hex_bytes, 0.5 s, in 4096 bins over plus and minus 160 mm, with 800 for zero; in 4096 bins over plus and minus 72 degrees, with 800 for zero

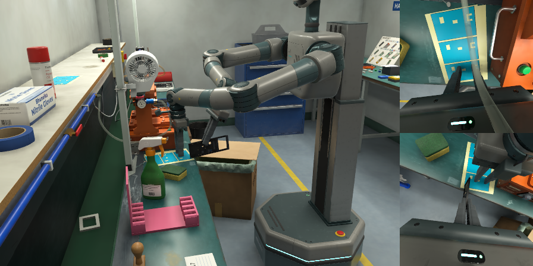R 5 562 1485, -40 91 -7, -34 -8 94, 5. L -112 619 1503, 0 100 0, -32 0 95, 31. Base. Camera 632, -1 33 94, 100 3 0

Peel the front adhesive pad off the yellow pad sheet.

88474A879800800800FFB800800800800800800C11800800800
